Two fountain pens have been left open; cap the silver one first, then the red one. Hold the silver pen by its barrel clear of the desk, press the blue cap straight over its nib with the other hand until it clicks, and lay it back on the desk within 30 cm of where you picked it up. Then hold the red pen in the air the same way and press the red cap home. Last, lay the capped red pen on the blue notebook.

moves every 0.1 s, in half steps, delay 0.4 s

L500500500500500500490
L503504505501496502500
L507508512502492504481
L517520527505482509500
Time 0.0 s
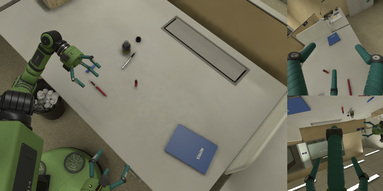C565 R486705284537538585409532526102e460741195 L462716370576526441439500421102e378750374

L527530542508470514489
L536544560512458518500
L543554572515448524490
L548560581517442527500
L550564585516440530490
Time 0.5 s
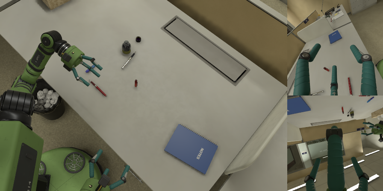C565 R486705284537538585409531526102e460741195 L464719373580530448445499416073e378750374

L549564587517438527500
L550564589517438527489
L547562588517438527500
L547560588518438529490
L546560586518438529500
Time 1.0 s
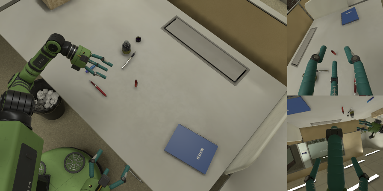C565 R486705284537538585409531526102e460741195 L474731389585550484481502402053e375747376

L546562586518438529490
L546562586517438527500
L544562587517438527500
L542562582517442527500
L539566577518446525500
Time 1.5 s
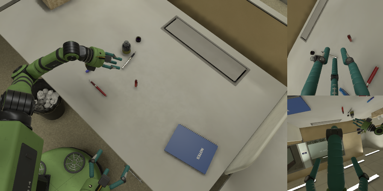C565 R485705284537538585409532526102e460741195 L484743406571565526522514403024e383742385

L530566565515456519500e576458532
L525566555509468513500e557460526
L516556539506480508500e534464521
L509546525e518476513
L504532512e506486506
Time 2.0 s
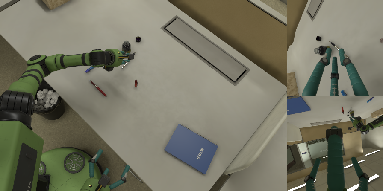C565 R486705284537538585409532526102e460741195 L493757422542571556553531421024e401734393

hold
hold
hold
hold
hold
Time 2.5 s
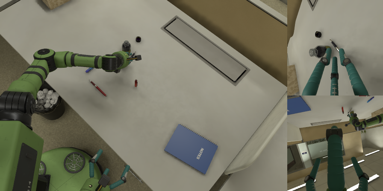C565 R486705284537538585409531526102e460741195 L495766428535570562558536427024e405729396

L499514512500504500500
L499528523500506500500
L501546531500506500500
L504554529500506500500
L505548522
L506532515500502500495
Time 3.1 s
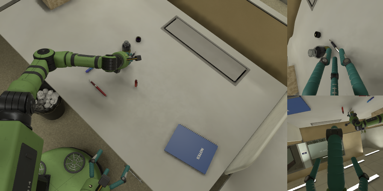C565 R486705284537538585409531526102e460741195 L495768429536570561557536426024e404729396

L503514505
L500508500
hold
L500506500500500500491
hold
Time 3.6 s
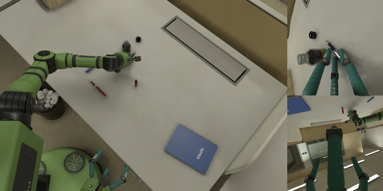C565 R485705284537538585409532526102e460741195 L496775433537570560555536425018e405731395

L501504502
hold
L501504502
L501504502498500501490
hold
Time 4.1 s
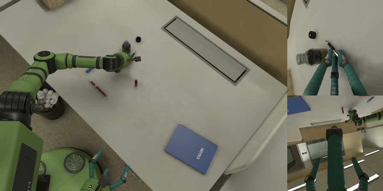C565 R485705284537538585409531526102e460741195 L496776433537570561555536425014e405732395

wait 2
R508504511498500501487 L500494500
R517510523499500503474 L503482496497500499500
R531520545496500505500 L508464485494502497500
R543530563497502506473 L516448466487504493500
R556540584493502508500 L525438437477506487500
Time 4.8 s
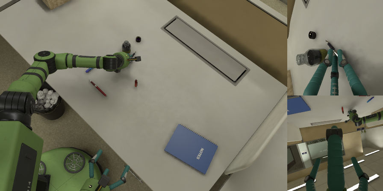C565 R485705284537538585409531526102e460741196 L496776434537570560555535425014e405731395

R566546598493502508484 L537436408466508482500
R574550608491502509500 L548440382456510478500
R576552609491502509484 L555444362450514474500
R577550611491504509500 L560448353446514472500
R574552610492504511488 L559448348446514470500
